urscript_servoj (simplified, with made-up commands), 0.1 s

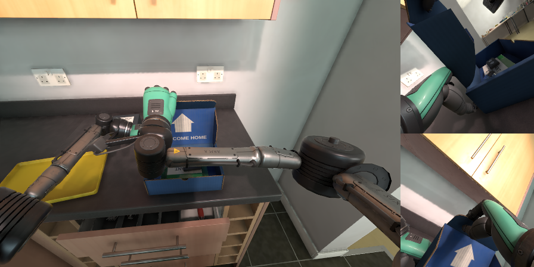R joints 77 16 -83 109 -22 -92 83, 547 63 254, 86 -2 -51, 51 -2 86, 0, tips 14 39 124, 24 50 126, 3 51 124, -10 42 56, -22 42 51. L joints 61 20 -39 45 108 -78 -82, 598 77 48, 1 -50 -87, -7 86 -50, 59, tips 15 -9 124, 24 -83 125, 6 -84 125, -10 -40 66, -22 -39 59. Torso joints 303. Base. Head -6 33. Camera 118 -9 464, 80 -9 -60, -10 -99 1
right: servoj([1.3362, 0.2785, -1.4561, 1.9061, -0.3812, -1.6097, 1.4557])
right: rq_move(255)
right: set_thumb([0.014, 0.039, 0.124])
right: set_index([0.024, 0.050, 0.126])
right: set_middle([0.003, 0.051, 0.124])
right: set_ring([-0.010, 0.042, 0.056])
right: set_little([-0.022, 0.042, 0.051])
left: servoj([1.0607, 0.3470, -0.6746, 0.7837, 1.8872, -1.3666, -1.4337])
left: rq_move(98)
left: set_thumb([0.015, -0.009, 0.124])
left: set_index([0.024, -0.083, 0.125])
left: set_middle([0.006, -0.084, 0.125])
left: set_ring([-0.010, -0.040, 0.066])
left: set_little([-0.022, -0.039, 0.059])
set_torso([0.303])
set_base([0.000, 0.000, 0.0000])
set_head([-0.1051, 0.5716])

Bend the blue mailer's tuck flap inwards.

right: servoj([1.3290, 0.2867, -1.5750, 1.8758, -0.5686, -1.6143, 1.5567])
right: set_thumb([0.020, 0.073, 0.106])
right: set_index([0.019, 0.032, 0.117])
right: set_middle([0.005, 0.038, 0.116])
right: set_ring([-0.011, 0.042, 0.056])
right: set_little([-0.021, 0.041, 0.052])
left: servoj([1.0603, 0.3487, -0.6742, 0.7890, 1.8858, -1.3626, -1.4346])
left: set_thumb([0.015, -0.010, 0.124])
left: set_index([0.024, -0.084, 0.125])
left: set_ring([-0.010, -0.041, 0.066])
left: set_little([-0.021, -0.039, 0.059])
set_torso([0.302])
set_base([0.000, 0.000, -0.0001])
